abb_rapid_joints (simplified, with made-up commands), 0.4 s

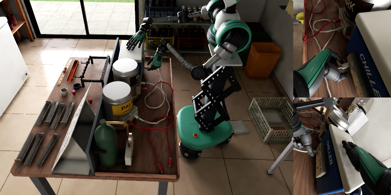R joints 61 31 -56 75 83 -53 -30, 603 -58 180, 13 19 -97, 51 83 23, 30, tips 55 104 74, 27 143 97, 4 154 101, -18 145 98, -40 122 85. L joints 30 5 -41 94 -7 -104 146, 520 45 93, 55 -33 -77, 5 -90 43, 17, tips 15 -24 125, 15 -70 125, 6 -43 73, -10 -40 66, -21 -40 59. Torso joints 358. Base. Camera 477 1454 1080, 3 -73 -68, -100 -4 0
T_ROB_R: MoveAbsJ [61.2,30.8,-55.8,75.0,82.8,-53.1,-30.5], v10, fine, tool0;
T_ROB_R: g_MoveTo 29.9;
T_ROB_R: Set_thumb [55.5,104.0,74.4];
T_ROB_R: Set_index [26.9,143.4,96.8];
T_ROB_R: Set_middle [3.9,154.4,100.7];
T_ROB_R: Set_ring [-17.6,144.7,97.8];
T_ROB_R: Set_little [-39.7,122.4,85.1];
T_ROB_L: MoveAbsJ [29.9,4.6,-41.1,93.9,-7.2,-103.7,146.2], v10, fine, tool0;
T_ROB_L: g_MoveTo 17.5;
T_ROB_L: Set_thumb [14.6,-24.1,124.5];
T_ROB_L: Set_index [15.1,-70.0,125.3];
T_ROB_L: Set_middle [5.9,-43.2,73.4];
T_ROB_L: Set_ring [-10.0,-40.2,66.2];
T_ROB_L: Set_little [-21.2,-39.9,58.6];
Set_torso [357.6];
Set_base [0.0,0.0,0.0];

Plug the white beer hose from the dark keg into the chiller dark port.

T_ROB_R: MoveAbsJ [62.7,28.7,-58.4,71.7,82.0,-57.4,-31.2], v40, fine, tool0;
T_ROB_R: g_MoveTo 14.9;
T_ROB_R: Set_thumb [55.3,103.9,74.7];
T_ROB_R: Set_index [27.8,139.2,101.7];
T_ROB_R: Set_middle [15.0,124.4,123.7];
T_ROB_R: Set_ring [-17.3,140.4,102.5];
T_ROB_R: Set_little [-39.7,121.6,85.9];
T_ROB_L: MoveAbsJ [27.2,8.0,-41.6,99.9,-6.7,-102.0,143.7], v60, fine, tool0;
T_ROB_L: Set_thumb [14.8,-24.1,124.6];
T_ROB_L: Set_index [14.9,-69.8,125.1];
T_ROB_L: Set_middle [5.7,-43.5,73.8];
T_ROB_L: Set_ring [-10.0,-40.2,66.5];
T_ROB_L: Set_little [-21.4,-38.9,59.4];
Set_base [0.1,0.0,0.0];
